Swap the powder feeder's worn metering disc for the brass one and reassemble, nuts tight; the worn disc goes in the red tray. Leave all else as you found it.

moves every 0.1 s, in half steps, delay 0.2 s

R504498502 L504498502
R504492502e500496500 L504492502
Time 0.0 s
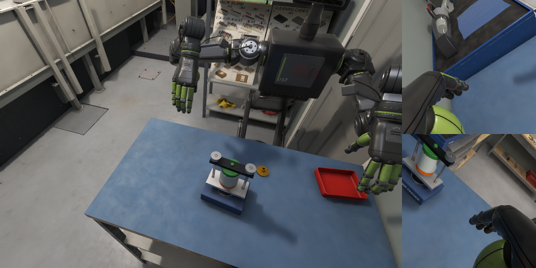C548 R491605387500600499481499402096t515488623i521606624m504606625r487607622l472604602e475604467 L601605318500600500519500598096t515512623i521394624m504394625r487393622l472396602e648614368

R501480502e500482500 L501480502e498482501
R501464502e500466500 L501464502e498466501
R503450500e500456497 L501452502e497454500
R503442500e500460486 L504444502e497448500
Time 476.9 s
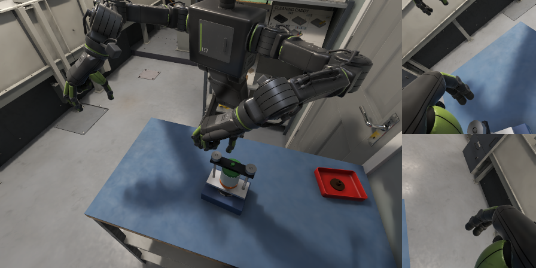C548 R420592366500600501415500447075t515502625i524592626m506591626r490540566l478539559e418556452 L510604336500600500597500474061t515491624i524416625m507415626r490459566l478461560e594564366

L471508601e508494504
L474512592e504496502
L480522573
L487522548
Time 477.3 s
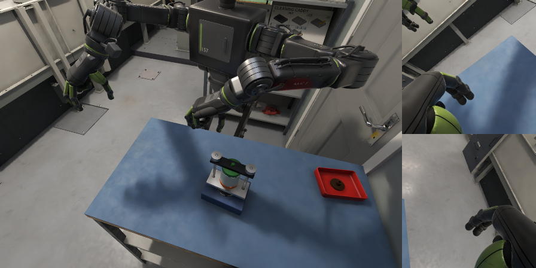C548 R420592366500600500415500447075t515502625i524592626m506591626r490540566l478539559e418556452 L504605356500600500597500474061t515491624i524416625m507415626r490459566l478461560e598562368

L495512523
hold
hold
hold
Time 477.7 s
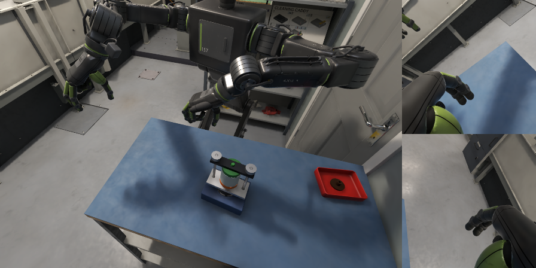C548 R420592366500600500415500447075t515502625i524592626m506591626r490540566l478539559e418556452 L502609364500600500597500474061t515491624i524416625m507415626r490459566l478461560e598563368

hold
hold
hold
hold
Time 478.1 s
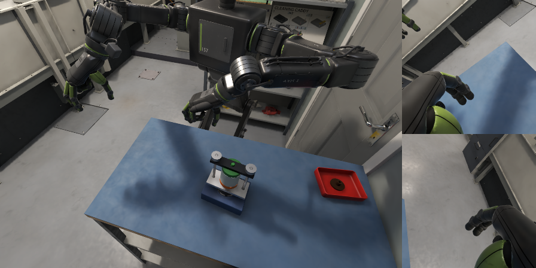C548 R420592366500600500415500447075t515502625i524592626m506591626r490540566l478539559e418556452 L502609364500600500597500474061t515491624i524416625m507415626r490459566l478461560e598563368

hold
hold
hold
hold
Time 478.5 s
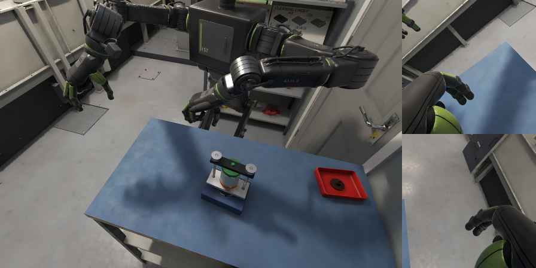C548 R420592366500600500415500447075t515502625i524592626m506591626r490540566l478539559e418556452 L502609364500600500597500474061t515491624i524416625m507415626r490459566l478461560e598563368

done
